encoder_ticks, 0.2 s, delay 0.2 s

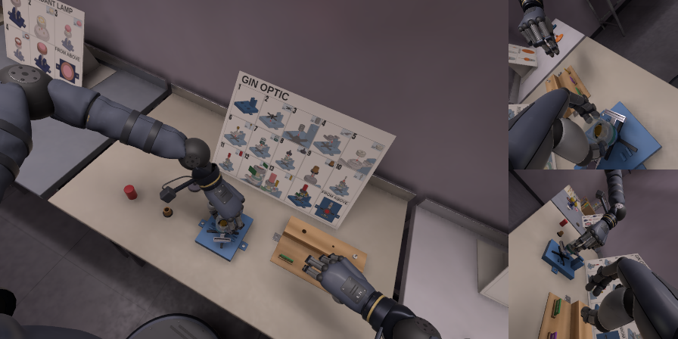R joints 114 67 -147 113 6 25 46, 455 -196 1033, 32 37 -87, 5 91 40, 24, tips 15 27 124, 24 66 126, 6 66 126, -10 40 66, -21 39 60. L joints 91 39 -114 104 113 -38 -47, 452 67 985, 0 0 -100, 7 100 0, 36, tips 16 -21 124, 23 -72 126, 6 -72 125, -10 -42 56, -22 -42 51. Torso joints 804. Camera 216 -89 1647, 53 22 -82, 53 -84 12
3343,2807,378,3334,2119,2337,2574,24,15,27,124,24,66,126,6,66,126,-10,40,66,-21,39,60,3085,2496,753,3230,3337,1620,1516,36,16,-21,124,23,-72,126,6,-72,125,-10,-42,56,-22,-42,51,804

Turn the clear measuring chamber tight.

3337,2807,381,3332,2120,2337,2570,23,15,27,124,24,66,125,6,66,126,-10,40,66,-21,39,59,2995,2391,883,3039,3452,1265,1039,21,16,-32,122,23,-66,125,6,-67,124,-10,-42,57,-21,-41,52,806
